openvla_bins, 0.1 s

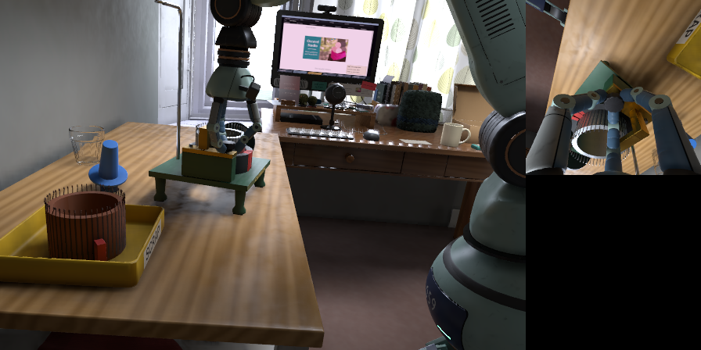R -67 -60 777, -8 95 30, -100 -9 1, 23, tips 0 -19 145, 17 10 145, -17 10 145. Base. Camera 320, 8 -95 -30

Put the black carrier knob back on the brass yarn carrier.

128 128 128 125 161 139 16 128 128 128 128 128 128 128 128 128 128 128 128
